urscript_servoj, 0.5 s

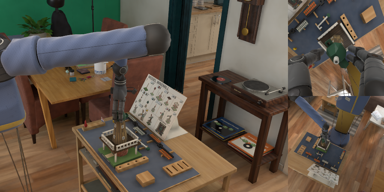R joints 103 35 -118 118 -67 -1 -56, 649 -157 271, 0 0 -100, -69 -72 0, 70, tips 0 -47 177, 15 46 178, -15 46 178. Torso joints 924. Base. Camera -174 -1420 1126, 55 71 -44, 80 -60 4
servoj([1.7933, 0.6164, -2.0577, 2.0616, -1.1759, -0.0120, -0.9758])
rq_move(137)
set_thumb([0.000, -0.047, 0.177])
set_index([0.015, 0.046, 0.178])
set_middle([-0.015, 0.046, 0.178])
set_torso([0.924])
set_base([0.000, 0.000, 0.0000])

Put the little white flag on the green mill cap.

servoj([1.8258, 0.6210, -2.0482, 2.0743, -1.1907, 0.0190, -0.9668])
rq_move(135)
set_thumb([0.000, -0.048, 0.177])
set_index([0.015, 0.047, 0.178])
set_middle([-0.015, 0.047, 0.178])
set_base([0.000, 0.000, 0.0001])
